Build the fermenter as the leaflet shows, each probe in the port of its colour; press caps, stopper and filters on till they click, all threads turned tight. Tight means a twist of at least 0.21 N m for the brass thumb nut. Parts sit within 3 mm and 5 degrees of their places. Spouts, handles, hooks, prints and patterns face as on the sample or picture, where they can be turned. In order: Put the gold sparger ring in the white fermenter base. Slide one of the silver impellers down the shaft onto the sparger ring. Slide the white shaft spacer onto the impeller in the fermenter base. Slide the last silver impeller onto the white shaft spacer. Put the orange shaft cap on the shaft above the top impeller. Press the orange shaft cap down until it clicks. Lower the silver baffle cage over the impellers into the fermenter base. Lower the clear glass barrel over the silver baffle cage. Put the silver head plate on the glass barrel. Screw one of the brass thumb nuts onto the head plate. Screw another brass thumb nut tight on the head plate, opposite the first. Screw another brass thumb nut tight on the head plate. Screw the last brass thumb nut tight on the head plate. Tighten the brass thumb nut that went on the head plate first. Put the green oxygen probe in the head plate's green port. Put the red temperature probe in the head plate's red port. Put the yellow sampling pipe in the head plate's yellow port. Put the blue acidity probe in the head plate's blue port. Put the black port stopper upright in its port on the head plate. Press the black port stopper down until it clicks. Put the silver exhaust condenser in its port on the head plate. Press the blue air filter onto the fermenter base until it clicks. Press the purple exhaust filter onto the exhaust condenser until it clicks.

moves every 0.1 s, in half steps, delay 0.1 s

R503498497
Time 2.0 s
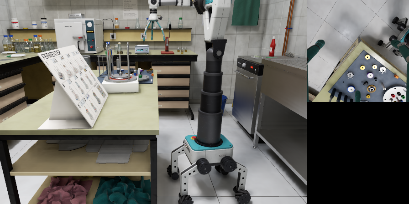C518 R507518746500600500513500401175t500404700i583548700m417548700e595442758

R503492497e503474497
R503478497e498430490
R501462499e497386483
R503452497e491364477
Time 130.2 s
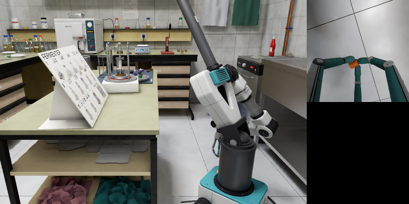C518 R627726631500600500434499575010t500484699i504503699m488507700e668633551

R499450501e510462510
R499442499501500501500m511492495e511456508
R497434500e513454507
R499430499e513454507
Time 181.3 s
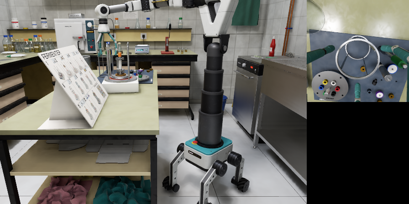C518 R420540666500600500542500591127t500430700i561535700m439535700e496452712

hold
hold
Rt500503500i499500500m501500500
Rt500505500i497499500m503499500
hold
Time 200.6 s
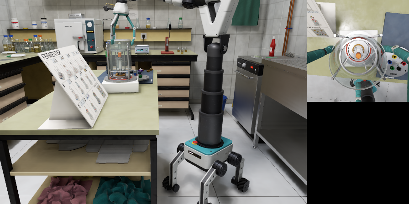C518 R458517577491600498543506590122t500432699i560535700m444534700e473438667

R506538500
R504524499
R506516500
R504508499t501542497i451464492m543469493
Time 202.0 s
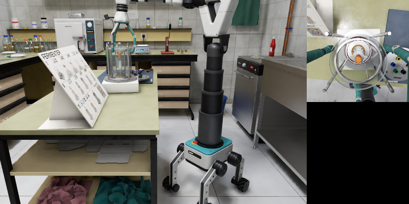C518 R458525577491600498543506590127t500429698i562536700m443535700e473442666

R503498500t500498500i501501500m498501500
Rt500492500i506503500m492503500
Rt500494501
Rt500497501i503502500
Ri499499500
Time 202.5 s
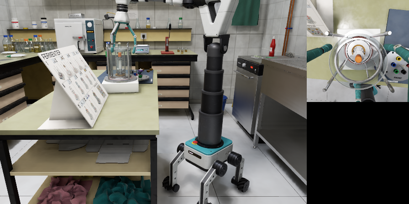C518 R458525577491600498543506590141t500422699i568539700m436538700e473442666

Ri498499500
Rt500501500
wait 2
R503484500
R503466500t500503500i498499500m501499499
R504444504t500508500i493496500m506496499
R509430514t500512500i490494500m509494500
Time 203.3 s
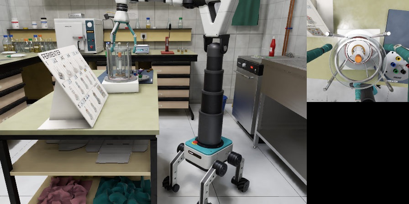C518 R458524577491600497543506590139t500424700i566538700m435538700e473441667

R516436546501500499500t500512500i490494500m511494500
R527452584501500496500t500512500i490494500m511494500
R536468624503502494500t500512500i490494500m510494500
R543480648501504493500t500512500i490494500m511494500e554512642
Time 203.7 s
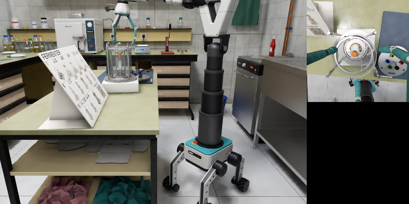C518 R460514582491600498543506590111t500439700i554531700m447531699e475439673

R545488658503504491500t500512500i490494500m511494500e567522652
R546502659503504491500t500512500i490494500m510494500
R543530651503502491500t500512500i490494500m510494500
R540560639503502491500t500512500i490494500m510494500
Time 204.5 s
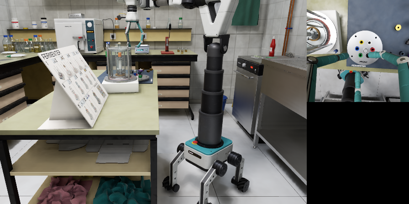C518 R473525628499600499546502589051t500470700i529517700m472516699e498450713

R512650528t500504500i495497500m504498500
R509638517i499500500
R506606508t500509498i493496498m507496498
R504574504t500501500i498499500m501499500
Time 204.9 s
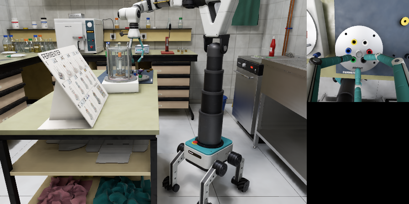C518 R475550634500600500547500589034t500478700i521512700m480512699e500452715

R504538501
R503516500t500496501
hold
hold
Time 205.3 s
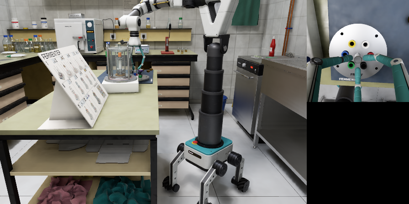C518 R475560635500600500547500589030t500479699i518511699m481511699e498453714

hold
R503510500
R501522499
R503538500
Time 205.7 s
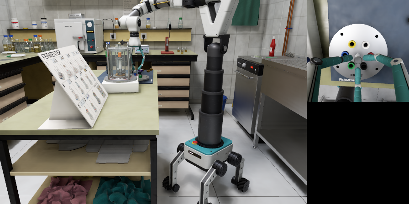C518 R475561635500600500547501588030t500478699i518511699m481511699e498453714

R503546500
R503544500
R503534500
R501518499500500500500
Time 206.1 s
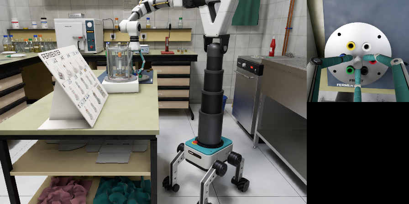C518 R474568635500600500547500588030t500478699i518511699m481511699e496455712

hold
hold
Rt500503500i498499500m502499500
Rt500505500i496497500m504498500
Rt500505500
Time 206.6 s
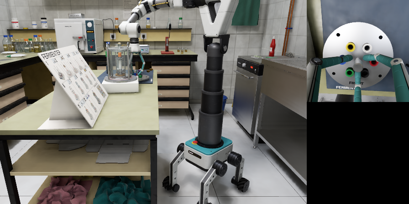C518 R474570635500600500547500588030t500479699i518511699m481511699e495455710

Rt500505500i496498500m504498500
Rt500505500i496498500m504498500
Rt500505500i496498500m504498500
Rt500505500i496498500m504498500
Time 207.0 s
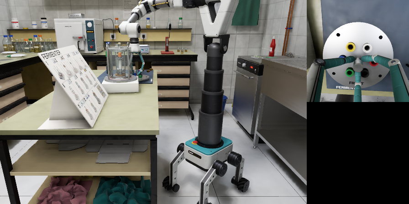C518 R474570635500600500547500588017t500486699i513507699m486508699e495455710

Rt500505500i496498500m504498500
Rt500500499i496497500m504498500
Rt500499500i500500499m504497500
Rt500507498i493496497m506496498
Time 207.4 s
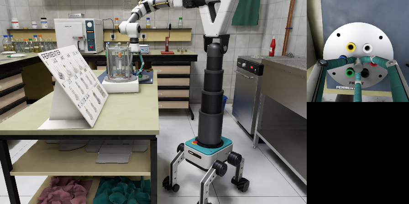C518 R474570635500600500547500588010t500489700i510506700m490506700e495455710

Rt500517494i482490491m516490492
Rt500520493i477487490m521488490
hold
hold
Rm520489490
Ri478487490
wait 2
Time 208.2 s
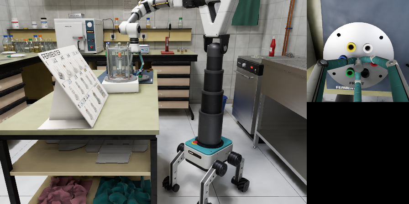C518 R474570635500600500547500588006t500492699i509505699m492505699e495455710

R503482500
R503464500
R504432499t500518493i476486489m522489489
R504398496t500520491i473484486m525486487
R504374496t500521490i470482484m528485485
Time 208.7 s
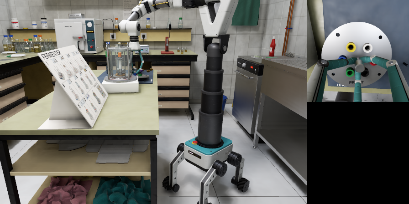C518 R474565635500600500547500588006t500492699i510506700m492505699e496455712

R503354494t500523490i468481483m530484484
R503350494t500522491
R501350493t500521491
R503354491
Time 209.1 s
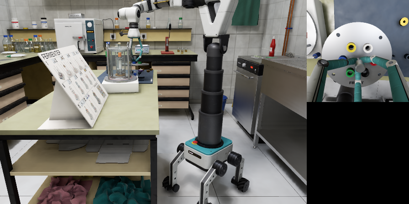C518 R474544634500600499547501588005t500493698i509506700m492505699e501452717

R503358489
R501360484
R498360482
R495362473500498500500m530485484
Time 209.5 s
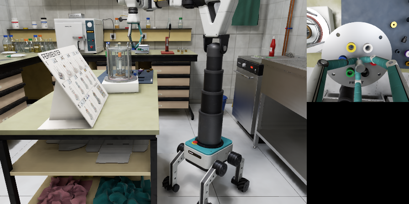C518 R474522633500600500547501589005t500493698i509506700m492505699e502450717

R494368463e470476465
R488388441500496500500
R482414418
R474446394503494500500e432456409
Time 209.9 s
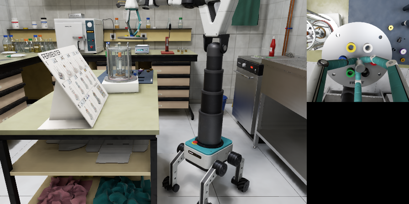C518 R472503626500600499545501589005t500493698i510506700m492505699e496447712

R471470380501494501500t500520492m531486484e434452399
R469484375501494501500e439454396
R470490373499494501500e446464395
R471494375499494501500e452474395
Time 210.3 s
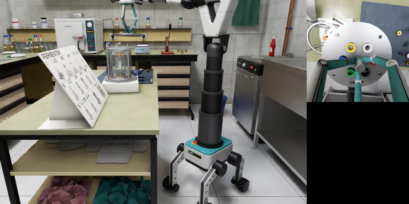C518 R466499607500600500542500591005t500493698i510506700m492505699e484440695

R470496373499494501500e457478392
R471498377499494501500i468483483e463484389
R473500384499494501500e470488396
R480504408e479496418
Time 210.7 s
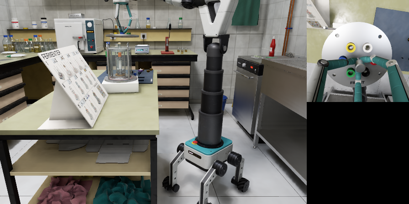C518 R460501587500600500539500592005t500493698i510506700m492506699e476435676

R486504437499496501500e488498446
R495502468
hold
hold
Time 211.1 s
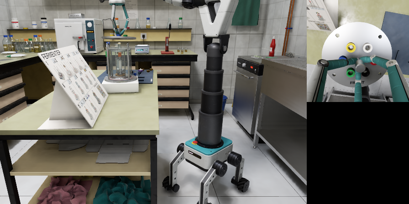C518 R457503577500600500537500593005t500493698i510506700m492506699e473435664

hold
Rt501519492i467482482m532486483
hold
R506488500
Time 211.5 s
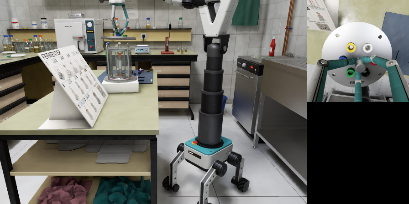C518 R457503576500600500537500593005t500493698i510506700m492506699e473435664

hold
R507488498
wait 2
R504492499503502500500
R504496499506502500500
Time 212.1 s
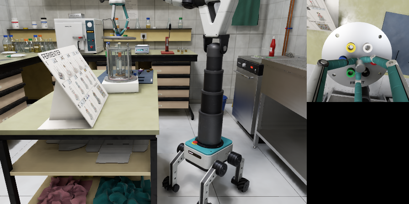C518 R457503576500600500537500593005t500493698i510506700m492506699e473435664

R503502497510504498500
R504504496513504498500t501518493i466483482m532487483
R504504496514504497500
R504502496511504497500
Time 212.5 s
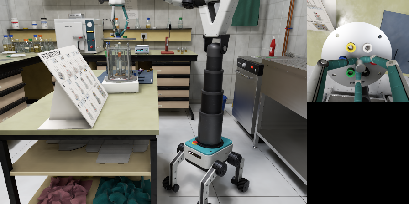C518 R457504576501600504539496592005t500493698i510506700m492506699e473435661

hold
hold
hold
R506490500
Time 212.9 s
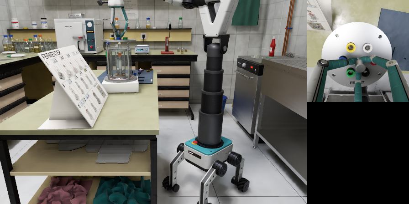C518 R457506576503600509540491591005t500493698i510506700m492506699e472435657

hold
hold
R506498500
R506504500501498501500
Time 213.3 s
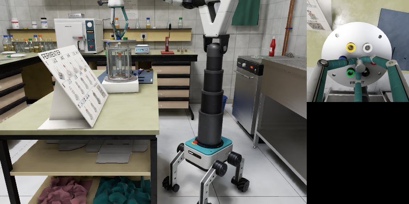C518 R457506576503600509540491591005t500493698i510506700m492506699e472435657

R504510501t501517493
R503510500
hold
hold
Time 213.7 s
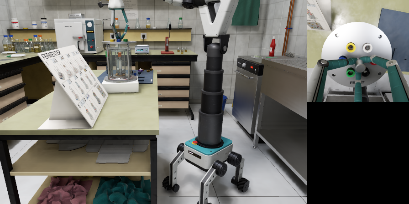C518 R457509576502600509540491591005t500493698i510506700m492506699e472436657

hold
R506490500t501517493i465484481
Rt501517494
hold
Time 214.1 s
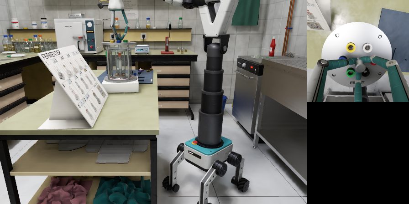C518 R457510576502600509540491591005t500493698i510506699m492506699e472436657

hold
R504496499
R504504499
R504510499t501517493m532488483
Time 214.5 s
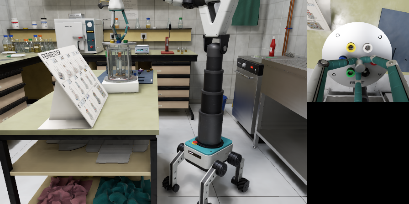C518 R457510576502600509540491591005t500493699i509506699m492506699e472436657

R504514499t501517493
R506512500t501516494
R506508500t501516494
Rt501516494
